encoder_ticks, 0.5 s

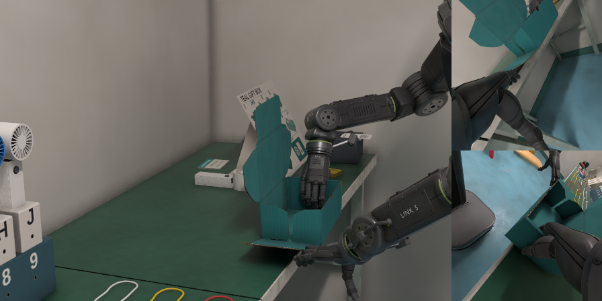R joints 27 35 -54 94 64 -69 -55, 408 -121 823, 1 -19 -98, -8 98 -19, 1, tips 12 45 103, 17 58 103, 3 59 103, -10 61 102, -23 63 92. L joints -34 59 -21 109 39 -6 -5, 289 271 790, 17 -11 -98, -80 57 -20, 81, tips 12 31 89, 17 -110 90, 3 -110 91, -11 -111 88, -26 -105 70. Torso joints 829. Base. Camera -1 1522 1369, 36 -90 -24, -93 -37 -1
2359,2448,1438,3116,2774,1261,1417,1,12,45,103,17,58,103,3,59,103,-10,61,102,-23,63,92,1659,2714,1813,3293,2488,1983,1993,81,12,31,89,17,-110,90,3,-110,91,-11,-111,88,-26,-105,70,829,0,0,2048

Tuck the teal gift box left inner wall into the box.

2357,2441,1431,3105,2766,1263,1415,0,19,80,78,17,45,100,3,57,103,-10,60,102,-23,63,92,2067,2963,1502,3392,2974,1813,1627,80,13,32,89,17,-109,90,3,-111,91,-11,-111,88,-26,-106,70,828,0,0,2048
